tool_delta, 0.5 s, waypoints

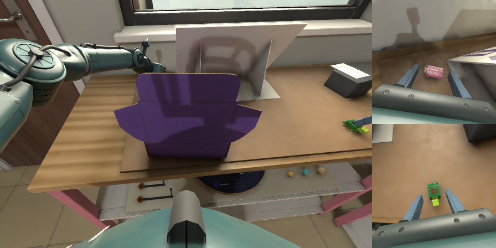R 573 367 374, -14 88 44, 95 0 30, 56. L -109 376 661, 31 67 67, 91 -1 -41, 72. Base. Head 0 46. Camera 429, 0 72 70, 100 0 0

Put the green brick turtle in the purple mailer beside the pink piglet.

R493500535499500503500 L490501522500500500454 B500500500 E501499
